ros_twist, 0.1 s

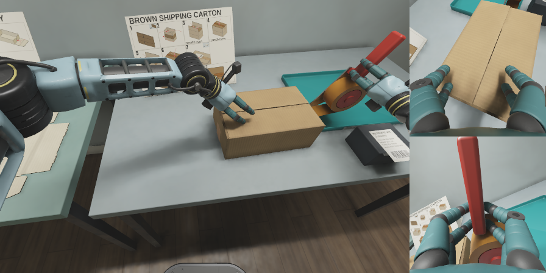R 622 -460 232, 99 15 0, 14 -89 -44, 15, tips 17 -16 131, 19 14 130, -19 18 131, -19 -13 130. L 570 -98 142, 35 -57 -74, -85 -52 -1, 94, tips 19 55 131, 19 -55 131, -19 -56 132, -19 54 131. Base. Head 0 52. Camera 127 -3 549, 62 0 -79, 0 -100 0

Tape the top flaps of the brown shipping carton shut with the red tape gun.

right_twist: {linear: {x: -0.006, y: 0.038, z: 0.077}, angular: {x: -0.24, y: 0.00, z: 0.00}}
right_gripper: {position: 0.000}
right_thumb: {thumb_x: 0.000, thumb_y: 0.000, thumb_z: 0.000}
right_index: {index_x: 0.000, index_y: 0.000, index_z: 0.000}
right_middle: {middle_x: 0.000, middle_y: -0.007, middle_z: -0.010}
right_ring: {ring_x: 0.000, ring_y: 0.000, ring_z: 0.000}
left_twist: {linear: {x: 0.000, y: 0.000, z: 0.000}, angular: {x: 0.00, y: 0.00, z: 0.00}}
left_gripper: {position: 0.094}
left_thumb: {thumb_x: 0.000, thumb_y: 0.000, thumb_z: 0.000}
left_index: {index_x: 0.000, index_y: 0.000, index_z: 0.000}
left_middle: {middle_x: 0.000, middle_y: 0.000, middle_z: 0.000}
left_ring: {ring_x: 0.000, ring_y: 0.000, ring_z: 0.000}
cmd_vel: {linear: {x: 0.000, y: 0.000}, angular: {z: 0.00}}
head: {pan: 0.00, tilt: 0.00}
